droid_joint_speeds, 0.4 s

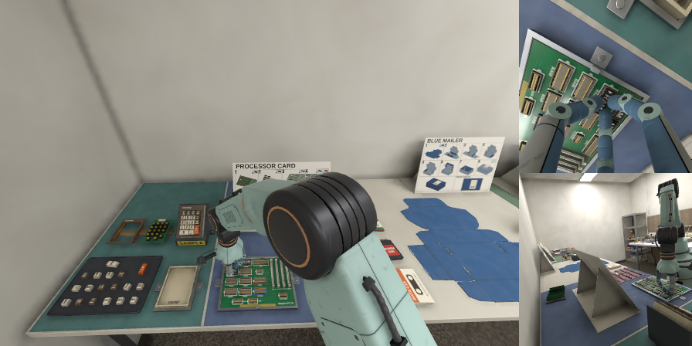R joints -32 36 92 -6 45 37, 437 290 39, -1 0 -100, 100 -1 -1, 9, tips 0 -12 147, 10 6 147, -11 6 147. Torso joints 246. Base. Camera 63 207 690, 83 -3 -56, -4 -100 0

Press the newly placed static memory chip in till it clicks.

[0.00, 0.01, 0.00, 0.00, -0.01, 0.00, 1.00, 0.000, 0.013, 0.000, -0.010, -0.006, 0.000, 0.013, -0.007, -0.001, 0.000, 0.000, 0.000, 0.000]
